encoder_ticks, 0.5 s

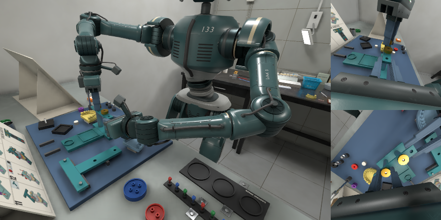R joints 103 44 -109 105 -83 79 93, 453 -192 970, 1 0 -100, 57 82 0, 24. L joints 61 23 -81 79 140 -41 96, 465 -104 946, -12 -96 -27, -99 13 0, 22. Torso joints 412. Base. Camera 759 342 1249, -72 -52 -46, -60 80 3
3222,2553,813,3240,1100,2942,3107,24,2747,2306,1124,2946,3639,1580,3141,22,412,0,0,2048

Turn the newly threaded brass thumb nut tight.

3254,2543,771,3236,1124,2919,3879,0,2746,2306,1125,2946,3640,1579,3140,0,412,0,0,2048
